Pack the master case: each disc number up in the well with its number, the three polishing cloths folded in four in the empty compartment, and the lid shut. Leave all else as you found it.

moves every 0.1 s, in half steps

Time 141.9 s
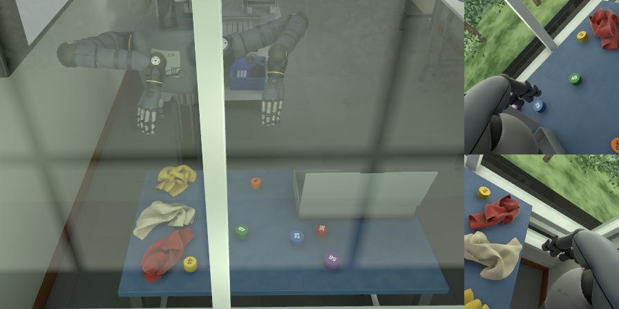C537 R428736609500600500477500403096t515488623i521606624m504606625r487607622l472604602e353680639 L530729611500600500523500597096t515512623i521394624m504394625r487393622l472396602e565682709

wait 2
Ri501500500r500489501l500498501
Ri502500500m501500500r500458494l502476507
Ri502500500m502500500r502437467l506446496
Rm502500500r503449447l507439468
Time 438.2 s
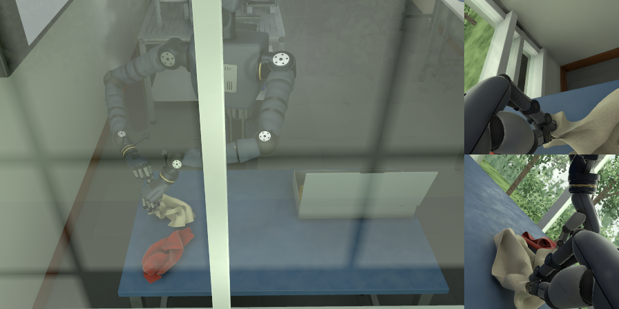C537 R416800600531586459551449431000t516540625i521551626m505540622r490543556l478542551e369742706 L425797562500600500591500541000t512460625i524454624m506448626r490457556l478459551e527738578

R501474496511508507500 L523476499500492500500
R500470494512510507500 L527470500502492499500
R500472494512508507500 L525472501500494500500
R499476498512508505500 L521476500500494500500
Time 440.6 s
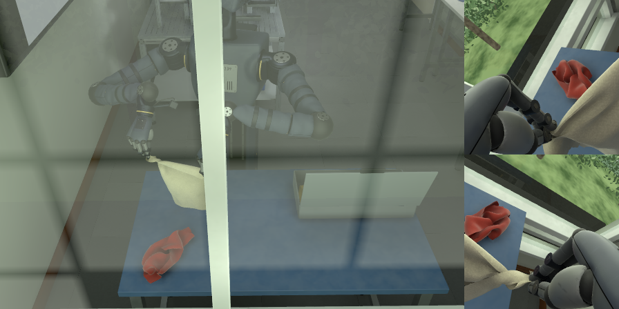C537 R422749578500600499470499405000t516541625i521551626m505540622r490543556l478542551e369728650 L477752557500600500556500583000t512460625i524454624m506448626r490457556l478459551e571718573

R521476465502526501500 L537480476501486498500
R523480464501522502500 L534484473500486500500
R524482461500522500500e531476445 L533486471500486500500
R524482461500522500500e525462451 L533486471500486500500
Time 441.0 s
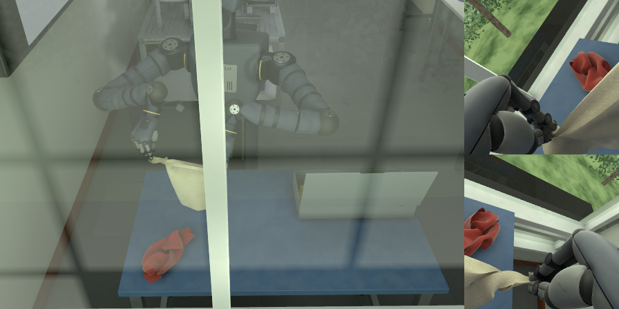C537 R427744571500600500454500411000t516541625i521551626m505540622r490543556l478542551e377725637 L485749551500600500547500588000t512460625i524454624m506448626r490457556l478459551e576716575

R519484467500520500500e525458457 L530488474500486500500
R517486472500516500500e519460467 L525490480500488500500
R513490479500512500500e517468474 L518492484499492498500
R510492484498510501500e511474482 L513494488499494498500
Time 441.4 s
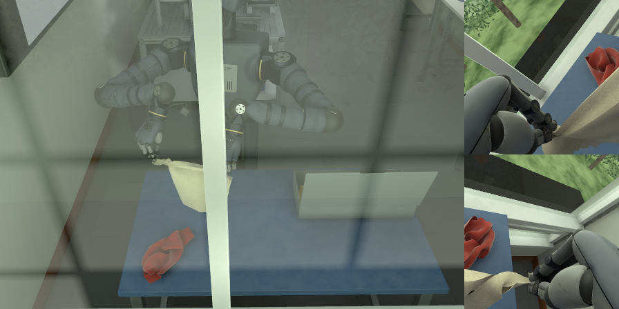C537 R431741565500600500444500417000t516541625i521551626m505540622r490543556l478542551e382717629 L490747547500600500540500592000t512460625i524454624m506448626r490457556l478459551e579714576

R506496492e507484489 L508496493500496500500
hold
R498500501
hold
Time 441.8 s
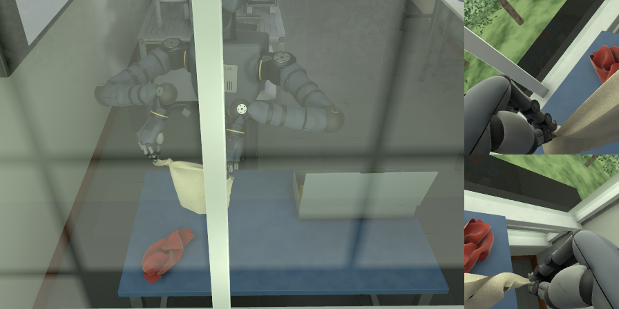C537 R432741563500600500441500419000t516541625i521551626m505540622r490543556l478542551e382715628 L491746546500600500537499593000t512460625i524454624m506448626r490457556l478459551e580714576

hold
hold
hold
hold
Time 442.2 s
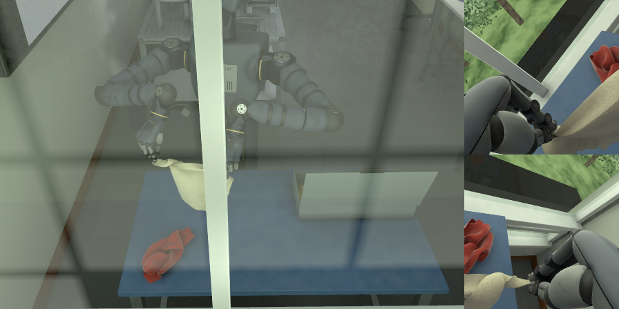C537 R432741563500600500441500419000t516541625i521551626m505540622r490543556l478542551e382715628 L491746546500600500538500593000t512460625i524454624m506448626r490457556l478459551e580714576

hold
hold
hold
hold
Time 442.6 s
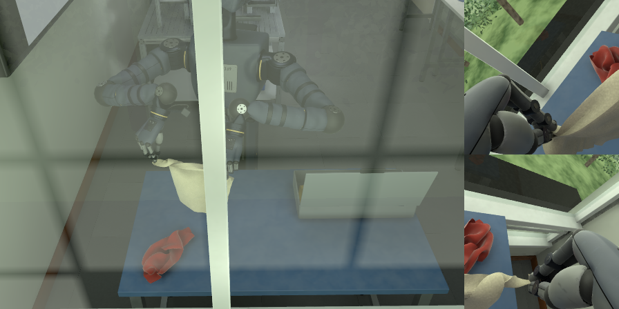C537 R432741563500600500441500419000t516541625i521551626m505540622r490543556l478542551e382715628 L491746546500600500538500593000t512460625i524454624m506448626r490457556l478459551e580714576

hold
hold
hold
hold
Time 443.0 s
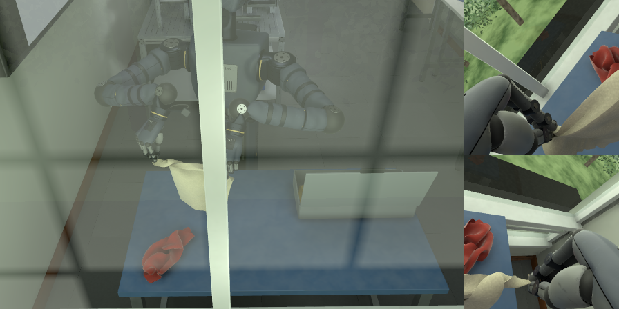C537 R432741563500600500441500419000t516541625i521551626m505540622r490543556l478542551e382715628 L491746546500600500538500593000t512460625i524454624m506448626r490457556l478459551e580714576

hold
hold
hold
hold
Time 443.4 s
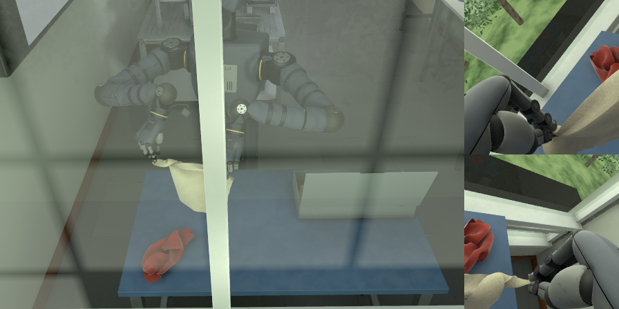C537 R432741563500600500441500419000t516541625i521551626m505540622r490543556l478542551e382715628 L491746546500600500538500593000t512460625i524454624m506448626r490457556l478459551e580714576

hold
hold
hold
B499500501
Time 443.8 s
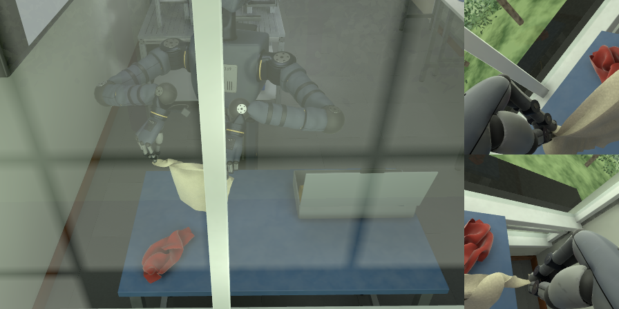C537 R432741563500600500441500419000t516541625i521551626m505540622r490543556l478542551e382715628 L491746546500600500538500593000t512460625i524454624m506448626r490457556l478459551e580714576

B495500511
B487500528
R505496503 L505498503 B478499546
R510494505 B473499558
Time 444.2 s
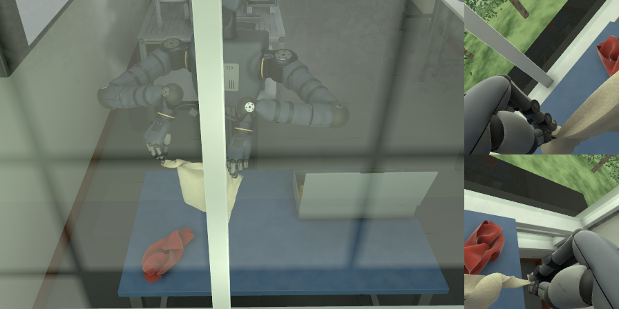C537 R438741562500600500445500416000t516541625i521551626m505540622r490543556l478542551e388715625 L499747548501600501533499595000t512460625i524454624m506448626r490457556l478459551e589714587

L511496507 B471498563
B472498560
B476499549
B484499532
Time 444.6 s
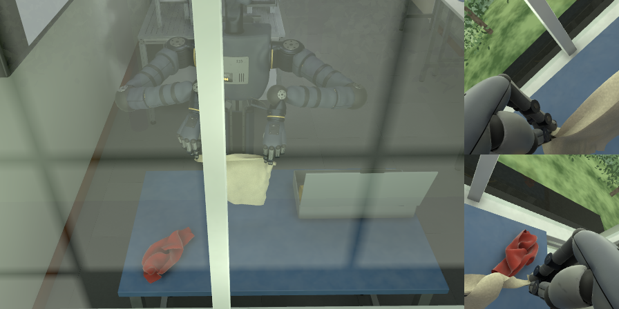C537 R468740567500600500463499407000t516541625i521551626m505540622r490543556l478542551e404715617 L531746566500600500513500599000t512460625i524454624m506449626r490457556l478459551e608714617

L493502496 B492500515
R493504496 L492502494
hold
hold
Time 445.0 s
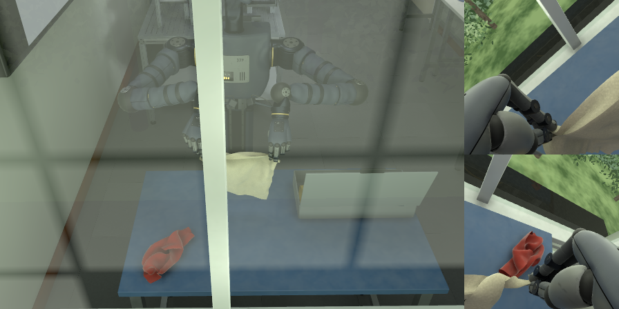C537 R471741568500600500465500406000t516541625i521551626m505540622r490543556l478542551e406715617 L533746568500600500511500599000t512460625i524454624m506449626r490457556l478459551e610714621

hold
hold
hold
hold
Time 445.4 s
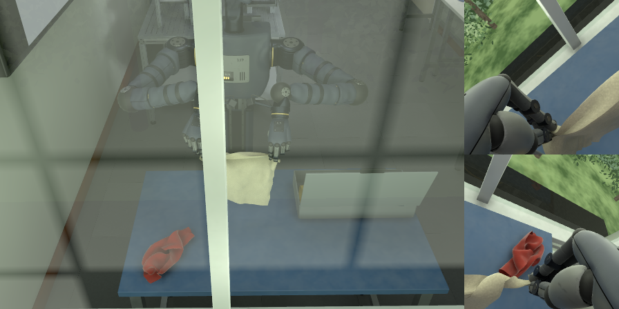C537 R471741568500600500465500406000t516541625i521551626m505540622r490543556l478542551e406715617 L533746568500600500511500599000t512460625i524454624m506449626r490457556l478459551e610714621

hold
hold
hold
hold
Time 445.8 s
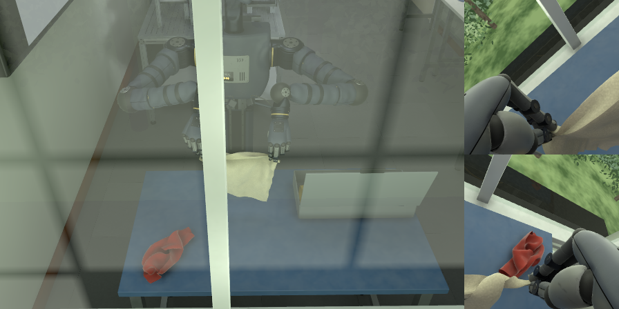C537 R471741568500600500465500406000t516541625i521551626m505540622r490543556l478542551e406715617 L533746568500600500511500599000t512460625i524454624m506449626r490457556l478459551e610714621

hold
hold
hold
hold
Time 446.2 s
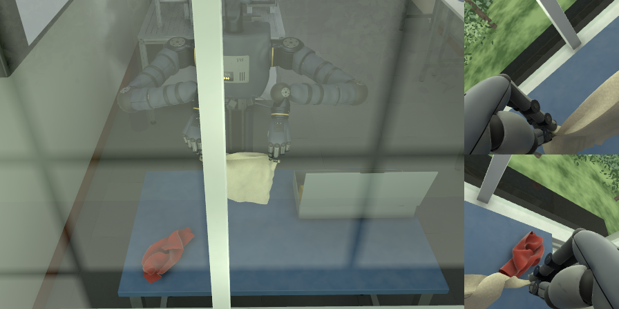C537 R471741568500600500465500406000t516541625i521551626m505540622r490543556l478542551e406715617 L533746568500600500511500599000t512460625i524454624m506449626r490457556l478459551e610714621

hold
hold
hold
hold
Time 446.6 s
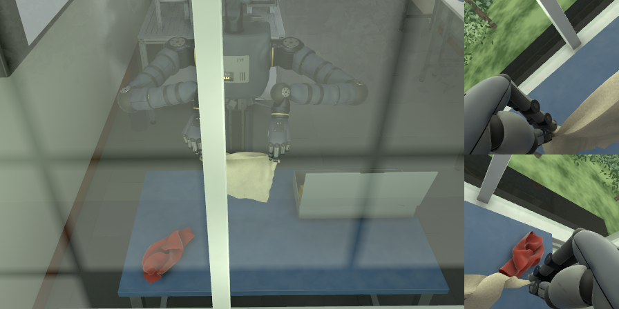C537 R471741568500600500465500406000t516541625i521551626m505540622r490543556l478542551e406715617 L533746568500600500511500599000t512460625i524454624m506449626r490457556l478459551e610714621

hold
hold
hold
hold
